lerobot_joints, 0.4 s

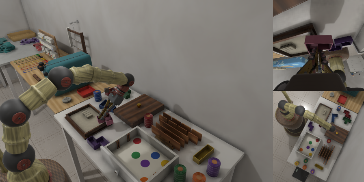R joints 4 14 48 57 12 101 16, 514 26 96, -63 24 -74, -37 -93 1, 1. Torso joints 32. Base. Camera -39 -839 880, 60 60 -52, 68 -73 -6
{"j1.pos": 3.8, "j2.pos": 14.3, "j3.pos": 47.6, "j4.pos": 57.1, "j5.pos": 12.0, "j6.pos": 101.4, "j7.pos": 16.3, "grip.pos": 1, "t1.pos": 32.4, "forward.pos": 0.0, "left.pos": 0.0, "turn_left.pos": 0.0}

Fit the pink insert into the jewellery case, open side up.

{"j1.pos": 7.0, "j2.pos": 10.0, "j3.pos": 49.4, "j4.pos": 61.4, "j5.pos": 21.9, "j6.pos": 96.0, "j7.pos": 29.0, "grip.pos": 0, "t1.pos": 30.9, "forward.pos": 0.2, "left.pos": 0.2, "turn_left.pos": 0.0}
